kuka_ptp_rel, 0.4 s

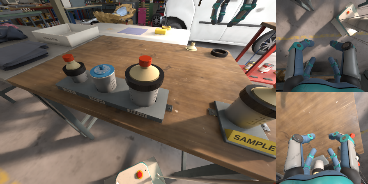R joints 47 86 -41 105 -87 92 57, 414 -452 190, 1 0 -100, -90 44 0, 51, tips 0 -32 123, 32 0 123, 0 32 123, -32 0 123. L joints 78 96 -74 125 -78 82 -44, 352 380 217, 0 0 -100, 0 -100 0, 58, tips 0 35 123, 35 0 123, 0 -36 123, -36 0 123. Torso joints 504. Base. Head -21 46. Camera 152 -29 248, 65 -25 -72, -36 -93 0

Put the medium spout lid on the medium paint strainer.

R: PTP_REL {A1 0.36, A2 -0.44, A3 -0.08, A4 -0.20, A5 -0.17, A6 0.32, A7 0.20}
R: GRIP(51.0)
L: PTP_REL {A1 -0.14, A2 0.46, A3 0.04, A4 0.16, A5 0.09, A6 -0.07, A7 -0.32}
L: GRIP(58.0)
SET_base({forward 33.7, left 1.6, turn_left -2.64})
